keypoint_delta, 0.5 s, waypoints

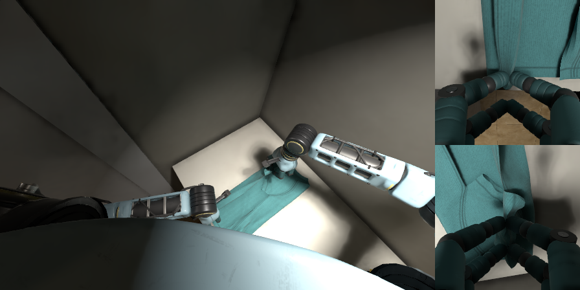R 231 623 249, 0 100 0, -35 0 94, 0, tips 18 -9 128, 19 6 127, -19 7 128, -19 -8 128. L -37 668 91, 0 100 0, 56 0 -83, 0, tips 18 9 127, 19 -6 127, -19 -5 127, -19 5 127. Base. Camera 717, 0 87 50, 100 0 0

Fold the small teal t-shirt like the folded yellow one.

R521526470497500493502500504t500520489i500472481m500469479r500532477 L509510486t500481489i500528481m500527481r500473481
